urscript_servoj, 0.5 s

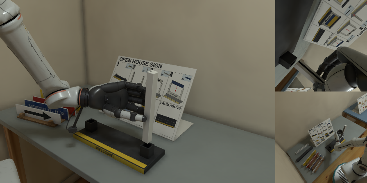R joints -29 7 143 -136 86 36, 548 -43 165, 31 -95 -7, 95 32 -6, 20, tips 24 47 177, 31 89 179, 6 87 178, -18 89 173, -39 97 155. Torso joints 353. Base. Camera 161 -524 467, 56 76 -34, 81 -59 2
servoj([-0.5036, 0.1192, 2.4916, -2.3717, 1.5022, 0.6347])
rq_move(218)
set_thumb([0.024, 0.047, 0.177])
set_index([0.031, 0.089, 0.179])
set_middle([0.006, 0.087, 0.178])
set_ring([-0.018, 0.089, 0.173])
set_little([-0.039, 0.097, 0.155])
set_torso([0.353])
set_base([0.000, 0.000, 0.0000])

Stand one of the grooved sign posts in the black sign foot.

servoj([-0.5015, 0.1374, 2.5308, -2.4571, 1.5326, 0.6053])
rq_move(246)
set_thumb([0.024, 0.056, 0.174])
set_index([0.031, 0.085, 0.178])
set_middle([0.006, 0.083, 0.176])
